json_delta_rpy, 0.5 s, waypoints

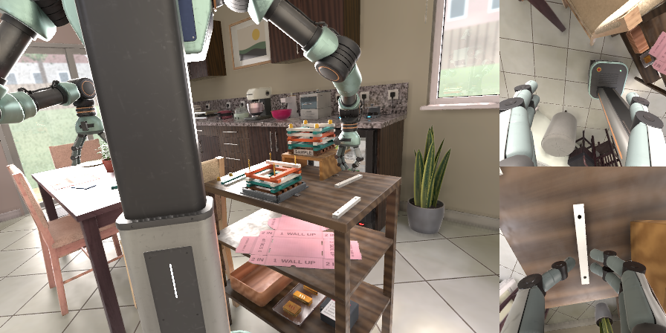R 302 -634 66, 0 1 -100, 87 49 0, 21, tips 0 -19 145, 12 19 147, -12 18 147. L 259 298 220, 0 0 -100, 0 -100 0, 126, tips 0 75 145, 12 -74 147, -12 -74 147. Base. Camera -712 -157 385, 96 -7 -26, -10 -99 -9

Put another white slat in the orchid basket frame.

{"right": {"position": {"x": 0.5, "y": -1.1, "z": -42.4}, "rotation": {"roll": -0.3, "pitch": -0.1, "yaw": 1.7}, "thumb": {"thumb_x": 0.0, "thumb_y": -0.3, "thumb_z": 0.1}, "index": {"index_x": 0.0, "index_y": -0.5, "index_z": -0.6}, "middle": {"middle_x": 0.0, "middle_y": 0.3, "middle_z": 0.1}}, "left": {"position": {"x": -0.1, "y": 0.2, "z": 0.0}}}
